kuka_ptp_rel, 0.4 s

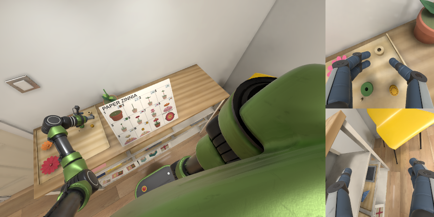R joints 97 -18 93 78 -70 33, 201 -598 800, 37 -68 -63, -92 -20 -33, 126, tips 0 -75 146, 12 74 147, -12 74 147. L joints 12 20 79 46 -92 38, 699 226 916, 66 -16 -73, -43 -88 -20, 42, tips 0 30 146, 12 -29 147, -12 -29 146. Torso joints 668. Base. Camera 93 -33 1660, 46 -26 -85, -48 -88 0

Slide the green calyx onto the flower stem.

L: PTP_REL {A1 1.21, A2 -0.86, A3 1.95, A4 0.22, A5 -1.61, A6 -0.04}
L: GRIP(41.6)
